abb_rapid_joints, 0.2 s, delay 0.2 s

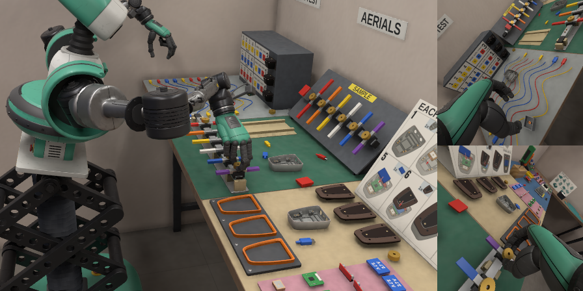R joints 125 60 -110 123 72 -110 134, 464 -287 74, 1 0 -100, 23 -97 0, 17, tips 14 31 124, 23 64 125, 6 63 124, -10 43 56, -22 41 51. L joints 118 109 -81 105 108 -81 -27, 398 499 173, 0 1 -100, -90 43 0, 50, tips 15 -14 125, 24 -79 125, 7 -80 125, -10 -40 66, -21 -39 59. Torso joints 161. Base. Camera 64 -1384 670, 27 86 -42, 96 -28 4
T_ROB_R: MoveAbsJ [125.3,60.0,-110.1,123.0,72.4,-109.9,134.3], vmax, fine, tool0;
T_ROB_R: g_MoveTo 17.4;
T_ROB_R: Set_thumb [13.9,31.2,123.7];
T_ROB_R: Set_index [23.2,63.8,125.0];
T_ROB_R: Set_middle [6.3,63.4,124.4];
T_ROB_R: Set_ring [-10.0,43.4,55.8];
T_ROB_R: Set_little [-21.7,41.4,51.2];
T_ROB_L: MoveAbsJ [118.1,108.5,-80.8,104.8,108.4,-80.6,-27.1], vmax, fine, tool0;
T_ROB_L: g_MoveTo 50.2;
T_ROB_L: Set_thumb [15.1,-14.3,124.6];
T_ROB_L: Set_index [23.6,-79.3,125.2];
T_ROB_L: Set_middle [6.5,-79.7,125.4];
T_ROB_L: Set_ring [-9.6,-40.2,65.8];
T_ROB_L: Set_little [-21.5,-38.9,59.5];
Set_torso [160.8];
Set_base [0.0,0.0,0.0];

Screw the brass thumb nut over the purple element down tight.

T_ROB_R: MoveAbsJ [126.1,64.0,-110.3,127.3,67.5,-105.8,123.6], vmax, fine, tool0;
T_ROB_R: g_MoveTo 20.2;
T_ROB_R: Set_thumb [14.0,30.0,123.7];
T_ROB_R: Set_index [23.2,65.0,125.0];
T_ROB_R: Set_middle [6.3,64.6,124.6];
T_ROB_R: Set_ring [-10.1,43.7,55.5];
T_ROB_R: Set_little [-20.9,40.6,52.0];
T_ROB_L: g_MoveTo 49.9;
T_ROB_L: Set_thumb [15.1,-13.8,124.6];
T_ROB_L: Set_middle [6.6,-79.7,125.4];
T_ROB_L: Set_ring [-9.7,-40.2,65.7];
T_ROB_L: Set_little [-21.3,-38.9,59.5];
Set_base [0.1,0.0,0.0];
